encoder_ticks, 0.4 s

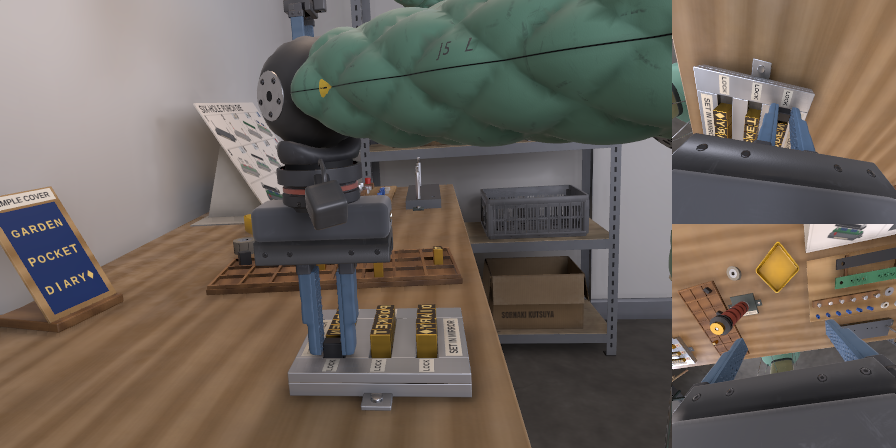R joints 129 42 -105 92 -62 100 -131, 766 -230 330, 0 0 -100, 0 -100 0, 110. L joints 111 68 -107 116 98 -89 -47, 672 397 38, 0 -1 -100, 100 -6 0, 17. Torso joints 480. Camera 610 861 234, 11 -97 -20, -99 -10 -7
3512,2526,849,3096,1345,3186,555,110,3316,2825,829,3365,3162,1040,1512,17,480

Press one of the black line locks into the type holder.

3510,2524,848,3093,1345,3186,554,110,3303,2825,826,3364,3153,1051,1510,0,480
